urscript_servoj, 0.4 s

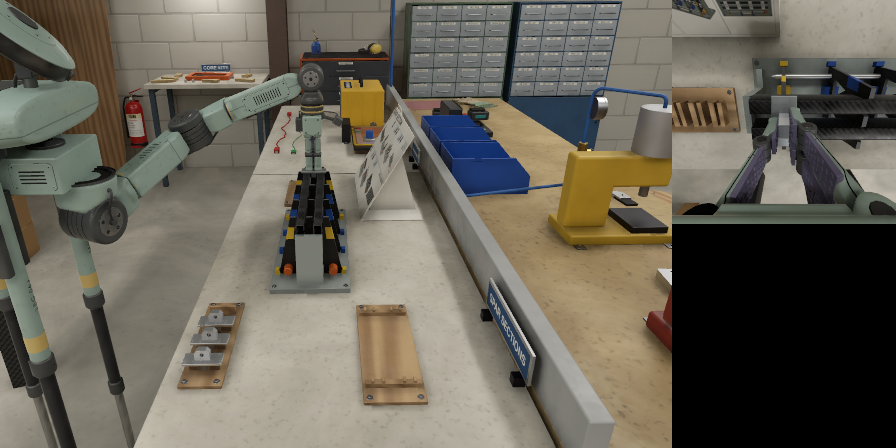R joints -66 110 77 60 78 111 1, 730 331 188, 0 0 -100, 0 -100 0, 11. Torso joints 610. Base. Camera 784 -1103 643, 1 91 -41, 100 -1 -1
servoj([-1.1472, 1.9219, 1.3430, 1.0524, 1.3617, 1.9304, 0.0202])
rq_move(232)
set_torso([0.610])
set_base([0.000, 0.000, 0.0000])

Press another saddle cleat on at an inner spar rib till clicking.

servoj([-1.1455, 1.9241, 1.3431, 1.0493, 1.3607, 1.9335, 0.0213])
rq_move(200)
